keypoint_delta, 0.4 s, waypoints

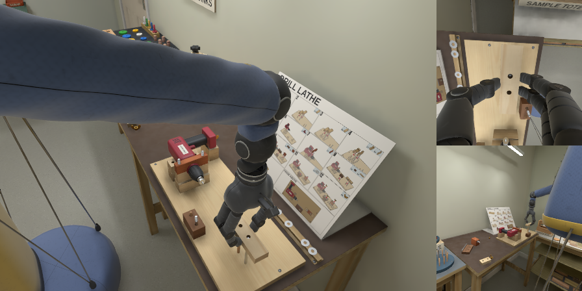R 64 614 443, -2 100 -1, -88 -2 -47, 31, tips 0 -27 176, 15 27 178, -15 27 178. Base. Camera 749, 0 63 78, 100 0 0

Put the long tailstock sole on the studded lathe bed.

R500549500489500494512501506t500522492i500482495m500481494 B500500500
